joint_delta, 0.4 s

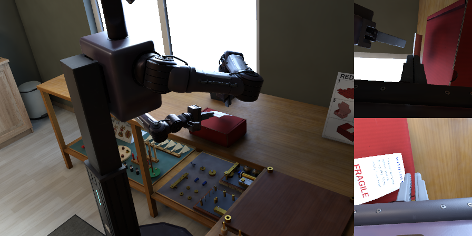R joints 70 27 -80 89 -65 -22 42, 554 0 938, 25 28 -93, 95 12 30, 6. L joints 13 16 -89 96 83 -22 -76, 448 4 920, 98 -3 -18, -19 -4 -98, 0. Torso joints 799. Base. Camera -417 -1107 1723, 45 74 -49, 81 -57 -12

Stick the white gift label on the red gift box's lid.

R477470478470538482481502 L445499555452440564543499 B500500500
